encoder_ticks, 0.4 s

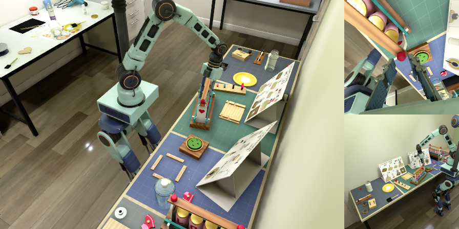R joints -51 26 -9 108 -7 61 152, 347 239 233, -7 -29 -95, 96 -27 1, 37. Torso joints 384. Base. Camera 702 -795 1141, -34 63 -70, 88 48 1
1469,2347,1945,3275,1972,2740,3776,37,384,0,0,2048

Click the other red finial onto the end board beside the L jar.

1468,2322,1944,3259,1972,2784,3768,37,384,0,0,2048
